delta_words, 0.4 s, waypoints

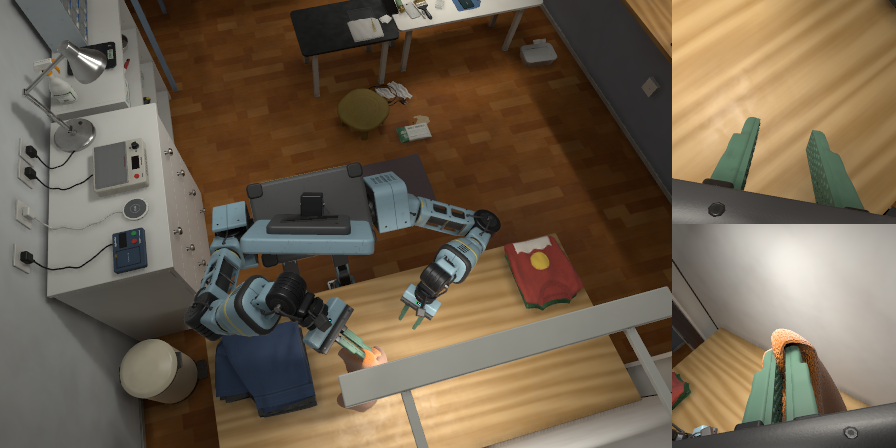R 53 993 178, 77 41 -48, -53 0 -85, 5. L 228 1456 357, -29 87 -41, -81 1 59, 41. Base. Camera 2414, 0 90 44, 100 1 0

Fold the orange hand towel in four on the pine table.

R right 2 up 6 away 4 ccw 1 open 1 L right 0 B500500500
